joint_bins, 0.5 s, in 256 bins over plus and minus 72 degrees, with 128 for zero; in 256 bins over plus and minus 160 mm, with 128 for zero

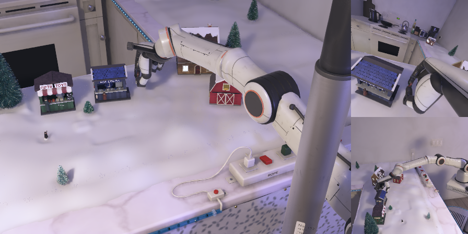R joints -53 65 35 -15 38 21, 607 763 35, -4 32 -95, 86 50 13, 0, tips 24 50 154, 26 80 157, 9 63 91, -14 59 82, -31 58 74. Torso joints 522. Camera -581 173 824, 76 29 -58, 36 -93 0

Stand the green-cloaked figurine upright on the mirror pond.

131 118 143 134 123 124 0 128 128 128 128 128 128 128 128 128 128 128 127 128 128 128 128
